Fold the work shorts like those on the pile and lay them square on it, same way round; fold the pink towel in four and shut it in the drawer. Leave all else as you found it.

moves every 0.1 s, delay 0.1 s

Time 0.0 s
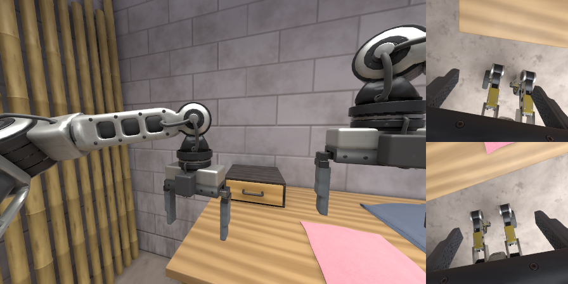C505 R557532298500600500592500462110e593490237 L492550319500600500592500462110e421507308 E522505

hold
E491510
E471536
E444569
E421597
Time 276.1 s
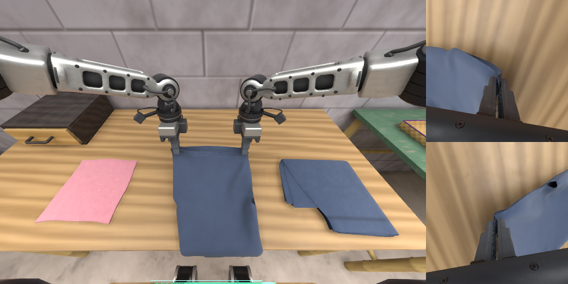C548 R528601329500598480500480402005e584520301 L469600329500598479501521598005e414517302 E500548

R500528525498500500500 L500528524498500500500
R500527524498500500500 L500528524498500500500
R500526523 L500527523498500500500
R500525521499500500500 L500524520
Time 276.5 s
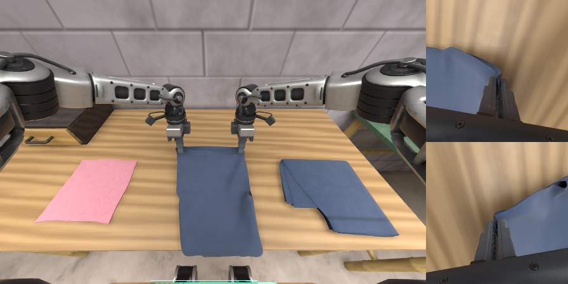C548 R528612339500597476500476403005e576530305 L469613339500597476501524597005e422527306 E500548

R500523518499500500500 L500522518499500500500
R500520515 L499520515
R500517514500500500500 L500518513
R500516512 L500516512
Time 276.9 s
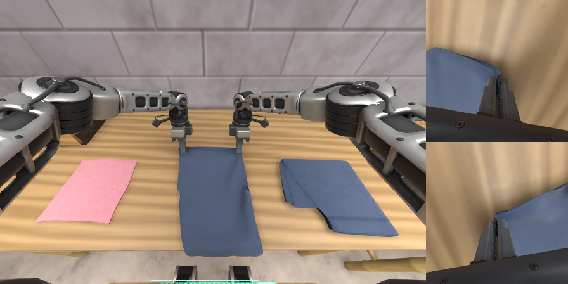C548 R528622346500596474500474404005e567539306 L469622347500597474501526597005e431537307 E500548

R500515511 L500515511
R500514510 L500514509
R500511508 L500512507
R500507504 L500507504
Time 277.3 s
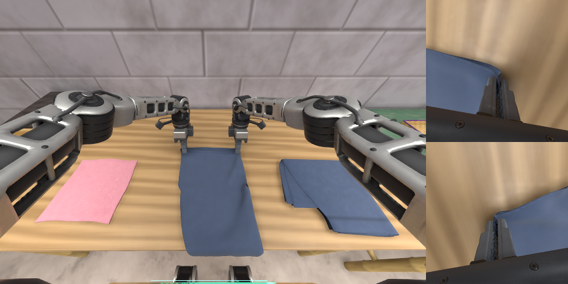C548 R528628350500596473500473404005e558546306 L469628351500597474501526597005e438544307 E500548

hold
hold
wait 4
L500500500
R500500501
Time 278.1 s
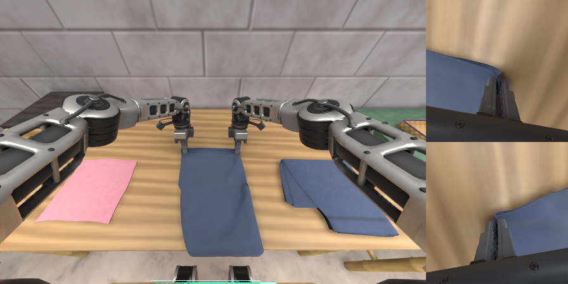C548 R528629351500597474500474403005e556548305 L469629351500597474501526597005e440546307 E500548

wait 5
R500500501501500500506 L500501500500500500506
R500500502501500500517 L500501501501500500517
R500500503501500500500
R499500502502500500500 L500500503502500500500
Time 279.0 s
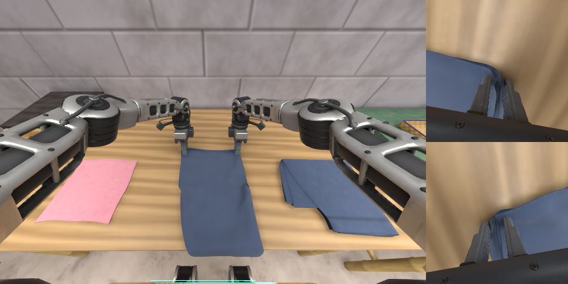C548 R528629352500597475500475403022e556547305 L469629352500597475501525597022e440546307 E500548

R500500506504500500500 L500500507504500500500
R501500511506500500500 L500500511506500500500
R500501515507500500500 L499500514506500500500
R500501516507500500500 L499500516507500500500
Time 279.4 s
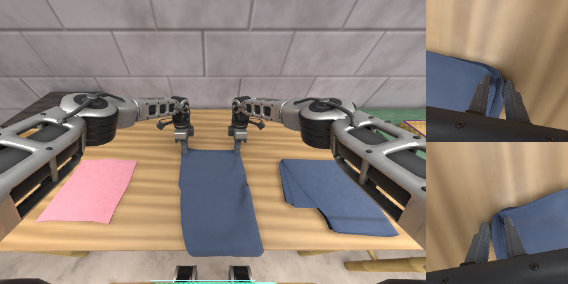C548 R528629354500598480500480402022e557547306 L469629354500598480501520598022e439545307 E500548

R500501514507500500500 L501501515507500500500
R500499511507500500503 L501499512507500500503
R500492507507500500500 L500493507507500500500
R500484503506500500500 L499484503507500500500
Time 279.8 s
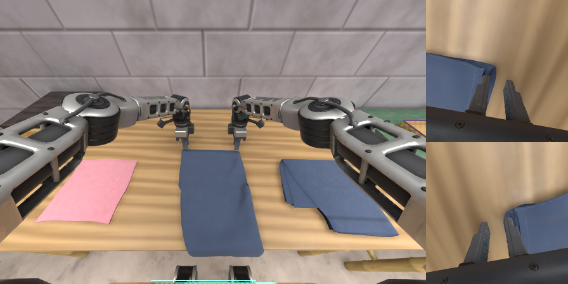C548 R528629360500599490500490401025e557546306 L469629360500599490501510599025e440545307 E500548

R500473499506500500500 L500473499506500500500
R500468497506500500500 L500467496505500500500e480467501
R500477497e515477500 L500477497
R500492498500500500503e504490499 L500492498501500500503
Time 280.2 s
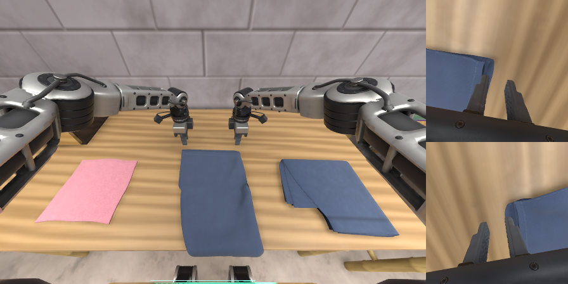C548 R528619360500600500500500400025e567536307 L469619360500600499501501600025e431534308 E500548

hold
hold
hold
hold
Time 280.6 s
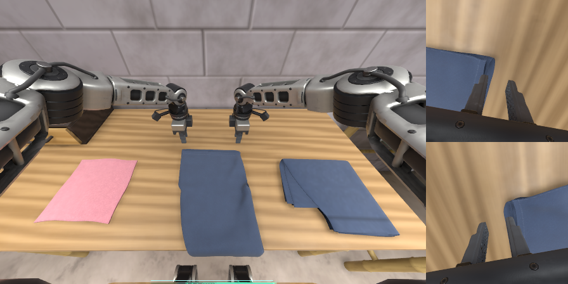C548 R528617360500600500500500400028e567533307 L469617360500600500501500600028e430531307 E500548

hold
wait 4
R500501491500508501500 L500500492500492499500
R501500483500515501500 L501500483499485499500
R503499479500518501500 L501499479499482499500
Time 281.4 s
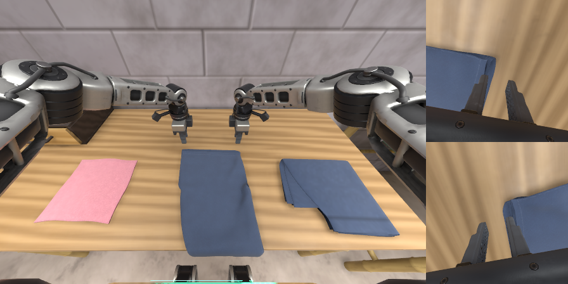C548 R528617358500600500495500400028e568533306 L469617359500600500497500600028e429531307 E500548

R503499479499518501500 L501499480499482499500
R503501479498518501500 L501500480499482499500
R502500480499517500503 L502500479499483499503
R502500479499517500500 L501500479499483500500
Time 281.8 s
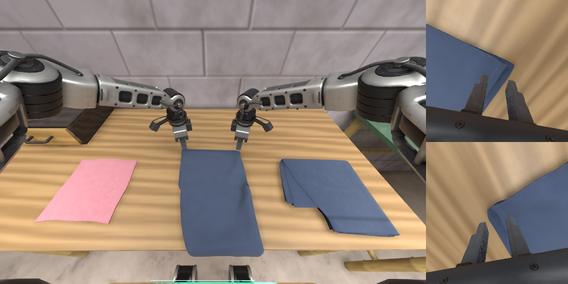C548 R529617350498600499469498405028e576529305 L470617350502600499471501596028e424527306 E500548

R502500480499518501500 L501500480499483499500
R503500480499518501500 L501500480499482499500
R503500479499517501500 L501500479499482499500e488500496
R502500479499517501500 L502500479499482499500
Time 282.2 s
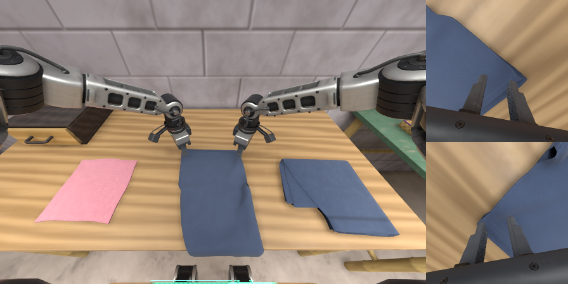C548 R530617341497600499446497416031e581526303 L470617341503600498447503585031e420523305 E500548

R502501479499518501500 L501501479499482499500
R502500480499518501500 L501500480499483500500
R502499480499518501503e513501494 L502500480499483499503e491498496
R502500480499518500500e513503494 L502500480499482499500e491500496
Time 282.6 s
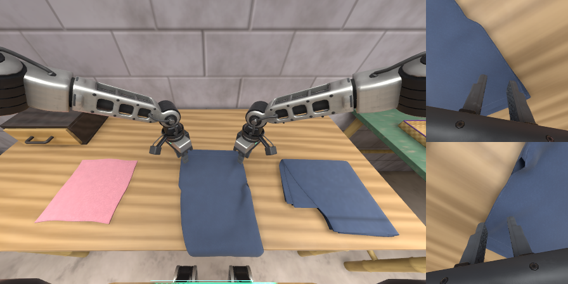C548 R531617332495600499426495433031e585523301 L470617332504600498427504568031e416523303 E500548

R502501479499517500500e510500495 L501500480499482499500e491500496
R502500480499517501500 L501500480499482499500e491503496
R502500480499518501504e512501494 L501500479499482499500e489506495
R502500479499518501500 L501500479499483499500e490505495
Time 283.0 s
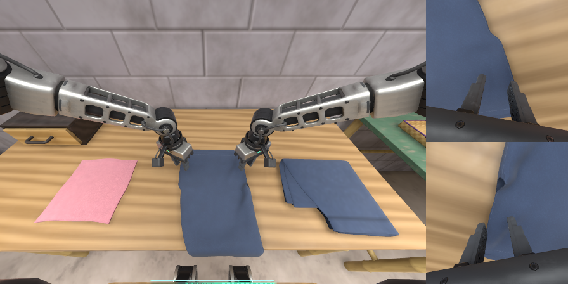C548 R531617323494600499412494454034e590523299 L471617324506600499412506547034e412523301 E500548

R503500479499518501500 L501500480499483499500
R502500480499517501500 L502500480499482499500
R502500480498517501500 L502500480499482500503
R502500480498518501500e509506494 L501500480499482500500
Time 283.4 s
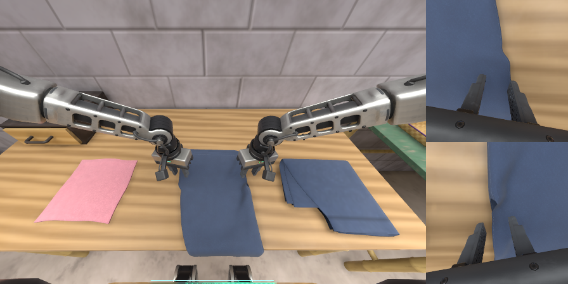C548 R532617315492600500403492478035e595523296 L471617315508600500403508523034e408524299 E500548

R503500481499517500500 L501500481499484499500
R502500487500510500500 L501500488499490499500
hold
hold
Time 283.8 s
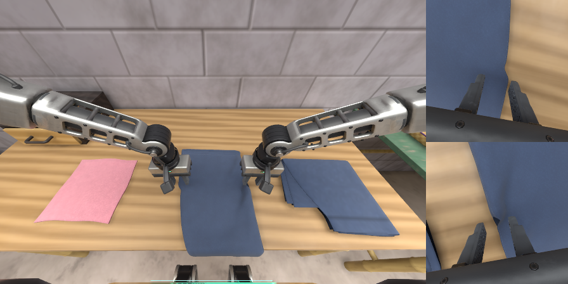C548 R533617307491600501400491500035e598525294 L472617308509600500400509501037e406524298 E500548

hold
R499508499500500500503 L499508497
R499516498500500500506 L498516495500500500503
R500519498e499516502 L497519494
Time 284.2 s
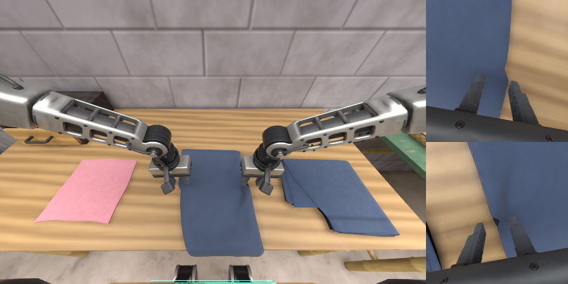C548 R533618307491600501400491500038e598526294 L472618307509600500400509501037e406525299 E500548

R500517498e502519498 L498517495e497518499
R500515498e501517499 L499515496e498517498
R500513499500500500500 L499514498e500514499
R500513500 L499513499e503508501
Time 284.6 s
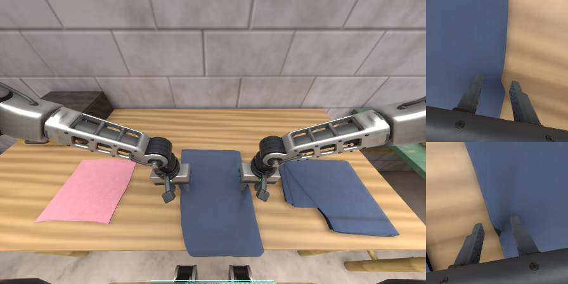C548 R533626306491600500400491500041e598533294 L471625305509600500400509501040e406532298 E500548

R500511500500500500503 L500511500500500500503e502506501
R500510500 L500510500
R500509500 L500509500
R500508500 L500507500
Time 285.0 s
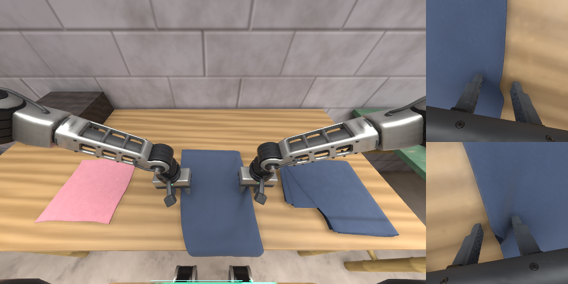C548 R533631306491600500400491500044e597536295 L471631305509600500400509501043e407535299 E500548

R500506500 L500506500
R500504500 L500504500
L500502500
hold
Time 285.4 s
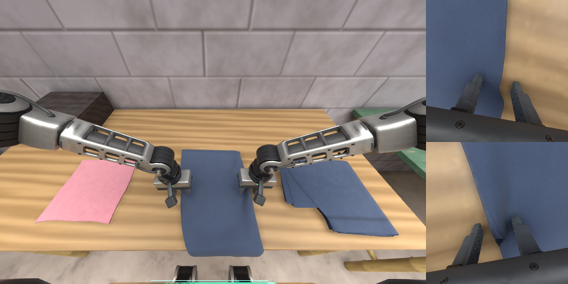C548 R533633306492600500400491500044e596537295 L471633305509600500400509501043e407537299 E500548

hold
R499504500500500500494 L501503500500500500494
R498504500500500501489 L502503500500500500490
R496504500 L504503500
R497504500499500500496 L503503500500500500495
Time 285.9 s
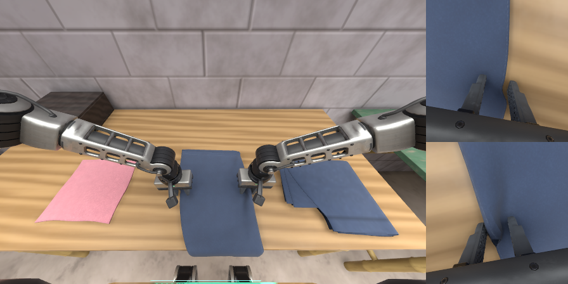C548 R532633306491600501400491500033e596538295 L471633305509600500400509501033e408537299 E500548

R496504500499500500500 L503503500
R497504500500500501494 L502503500499500499495
R497504499 L503503500
R498504499500500500496 L502503500500499500495
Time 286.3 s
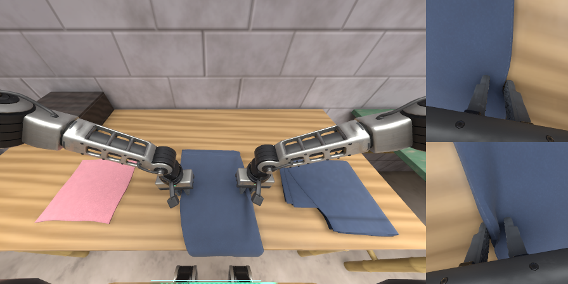C548 R531633306490599500401490500023e595538296 L473633305510599500401510501024e408537299 E500548

R498503499 L503503500500500500500
R498503499499500501495 L503503500500500499494
R497504500 L503503500
R498504500500501501494 L502503500500500499495
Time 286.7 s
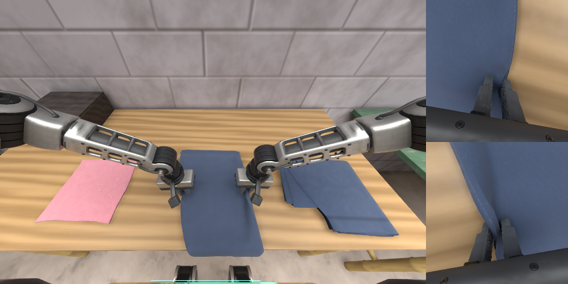C548 R530633306489599500401489500015e595538296 L474633305511599500401511501014e408538299 E500548

R497503500500500501500 L503503500
R497504500500500501496 L502503500499500499497
R497504500499500501500 L503503500499500498500
R497503500499500502495 L503503500
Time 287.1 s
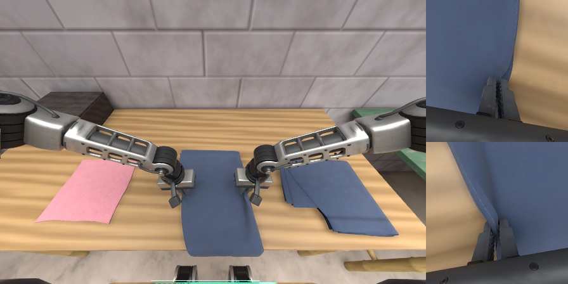C548 R529633306487599501401487500010e595539296 L475633305513599500401513501006e408538299 E500548

R498504500500500502495 L502503500500500498500
R499504500500500502500
hold
hold
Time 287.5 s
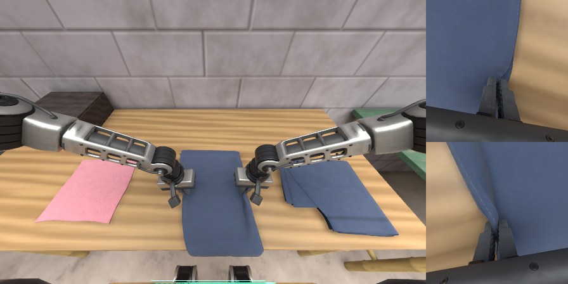C548 R528632306484599500401484501008e596539295 L475633305515599500401515501005e407538299 E500548

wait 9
L499502500500500499509
L497501500500500500523
L494499500
L491499500499499502512
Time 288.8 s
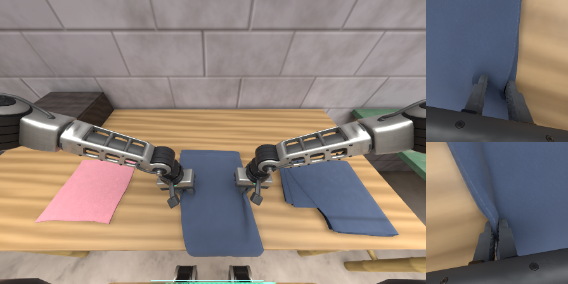C548 R528632306484599500401484501008e596539295 L475632305515599500401515501028e407538298 E500548

L491498501500499502500
L493497501500500502500
L496498500
L498500500500500501500
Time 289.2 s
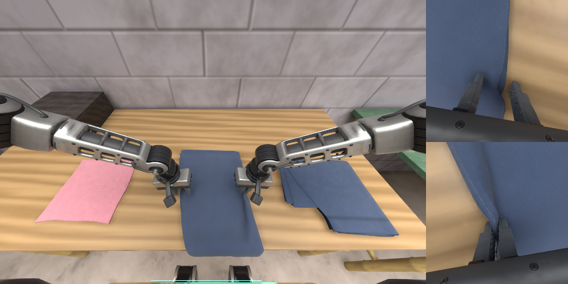C548 R528632306484599500401484501008e596539295 L472631305513599500401513500040e405537297 E500548

hold
hold
hold
L502502501
L502504501500500501500
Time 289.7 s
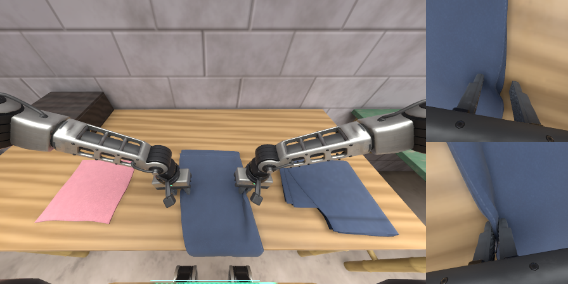C548 R528632306484599500401484501008e596539295 L471631305512599500401512500040e405537297 E500548

L502505500
L501505500500500501500
L500504500
L500503500500500500496
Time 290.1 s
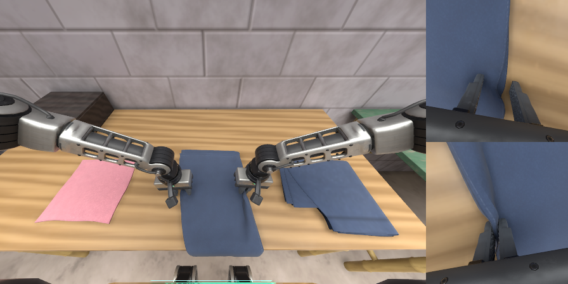C548 R528632306484599500401484501008e596539295 L472633305511599500401511500040e406538298 E500548

L501503500
L503503500500500498495
L504503500
L503503500500500498496
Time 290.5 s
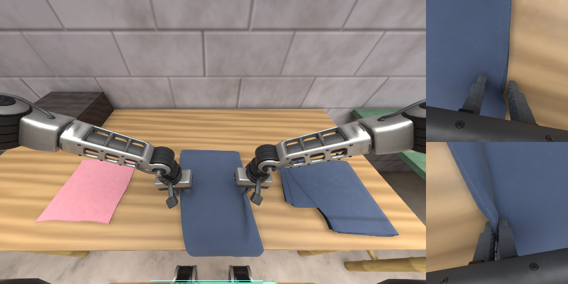C548 R528632306484599500401484501008e596539295 L472633305511599500401511500032e407538298 E500548

L504503500499500497500
L504502501499500497495
L504503501500500497500
L503503500501500497496
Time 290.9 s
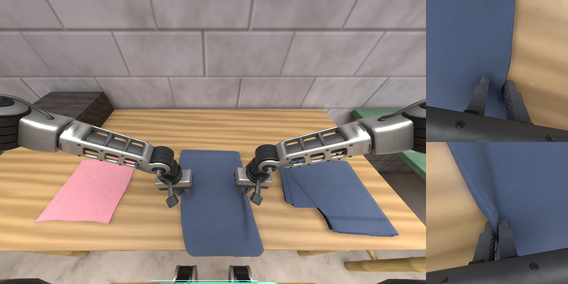C548 R528632306484599500401484501008e596539295 L473633305513599499401513500024e406538298 E500548

L504503500500500496500e498500499
L504503500500500495494
L505503500500500495500
L503503500500500495495
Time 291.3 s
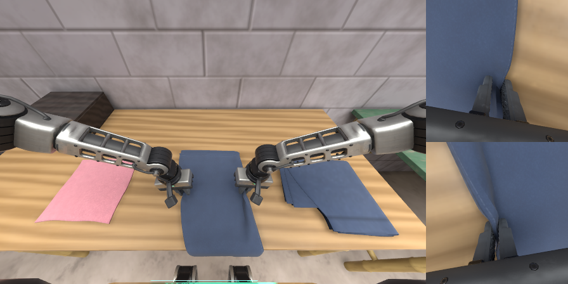C548 R528632306484599500401484501008e596539295 L474633305518598500402518500016e405538298 E500548

L504503500500500493500
L503503500500500493497
L504503500500500495500
L503503500499500498497
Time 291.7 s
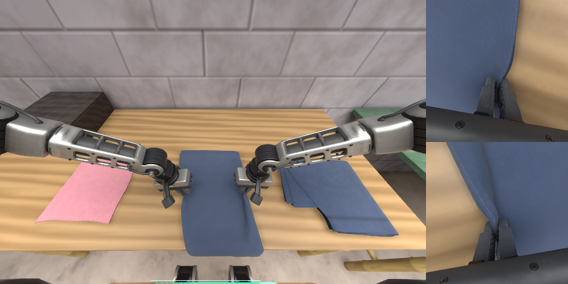C548 R528632306484599500401484501008e596539295 L475633305526596500404526500009e402539295 E500548

L503503500
hold
L501503500
hold
L501503500500500500490
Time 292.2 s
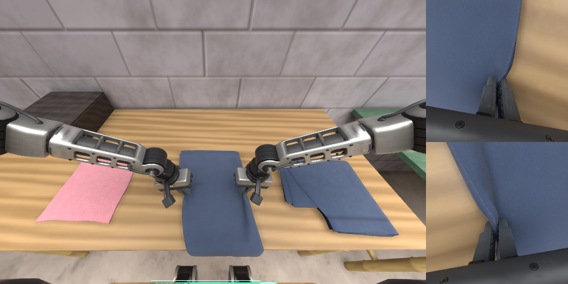C548 R528632306484599500401484501008e596539295 L476632305527596500404527500006e402539295 E500548

hold
hold
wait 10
L500500500500500501500
L500496500500500502500
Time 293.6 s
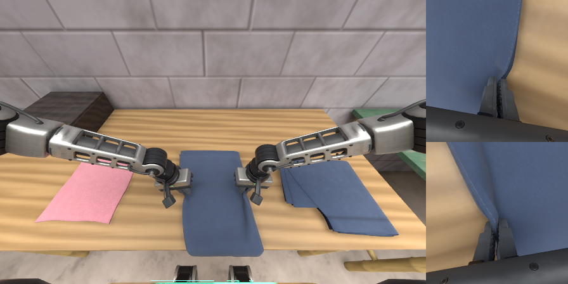C548 R528632306484599500401484501008e596539295 L476632305528596500404528500004e402539295 E500548

L501495500500500503500
L502496500500500503500
L503498501500500504500
L504499501500500504500
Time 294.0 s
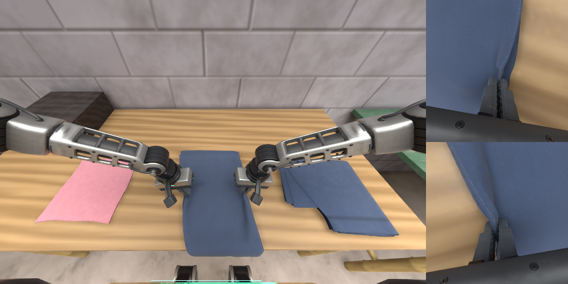C548 R528632306484599500401484500008e596539295 L477630305525597500403525500004e403538296 E500548

L506500501499500505500
L508500500500500505500
L511500500500500505500
L511501500500500504500
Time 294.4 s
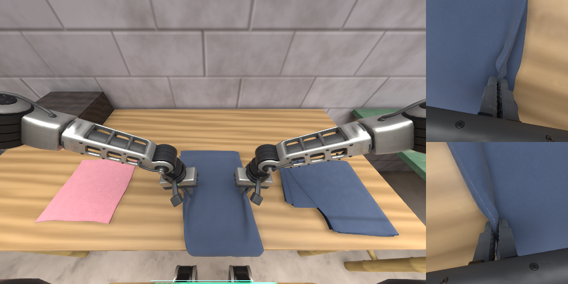C548 R528632306484599500401484501008e596539295 L479630305518598500402518500004e408538299 E500548

L507501500
L503501500500500501500
hold
hold
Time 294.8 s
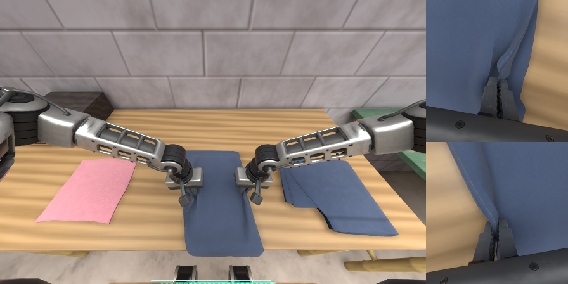C548 R528632306484599500401484500008e596539295 L482630305514599500401514500004e413539302 E500548

hold
hold
L499501501
hold
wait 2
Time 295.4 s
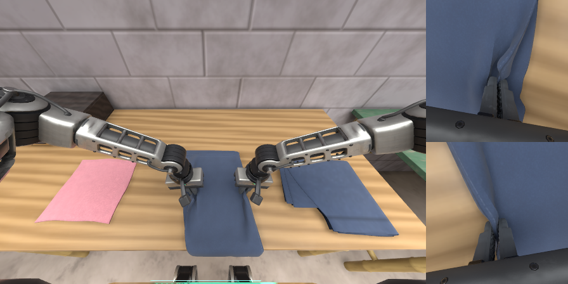C548 R528632306484599500401484500008e596539295 L482630305514599500401514500004e413539302 E500548

L499500501500500500510
L498500501500500500515
L497499500
L497497500500501500505e498494500
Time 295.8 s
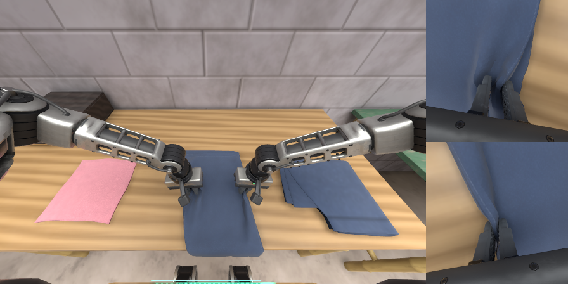C548 R528632306484599500401484500008e596539295 L481630305514599500401514500019e412538301 E500548

L497491500500505501500
L498486500501510502504
L498483501501512503500
L497484501501512502500
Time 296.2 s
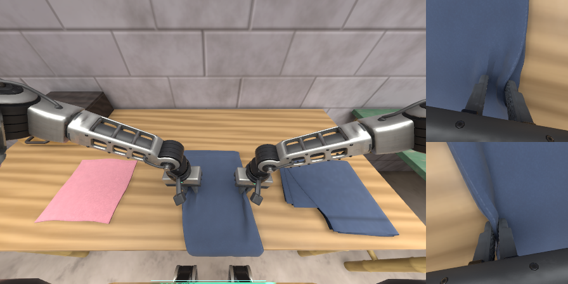C548 R528632306484599500401484500008e596539295 L480626305512599500401512510028e412535301 E500548

L497490500502514501500
L497497500502517501505
L497500500501519501500
L497500501501519501500e501494502
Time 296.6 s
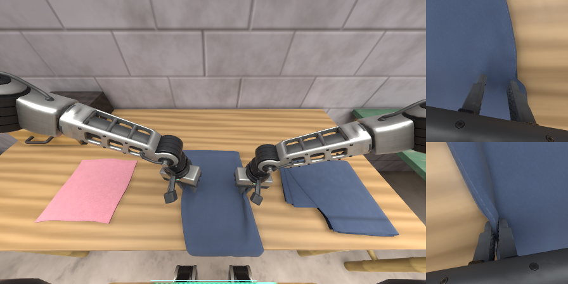C548 R528632306484599500401484500008e596539295 L479622305510599500406510532033e411531302 E500548

L497501501502518500500
L497501500502518500505
L497501500501519501500
L496500500501519501500
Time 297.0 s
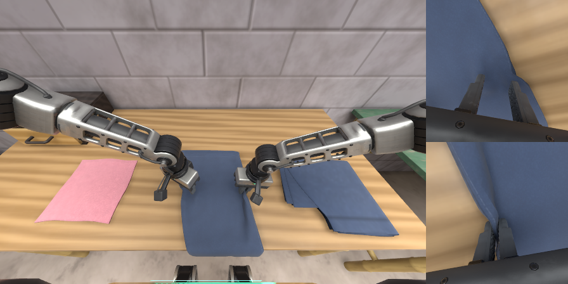C548 R528632306484599500401484501008e596539295 L478622305510600500418508557038e412529302 E500548

L496500500502518500500
L496501500502518500505
L497501500501519501500
R500504500 L497501500501519501500
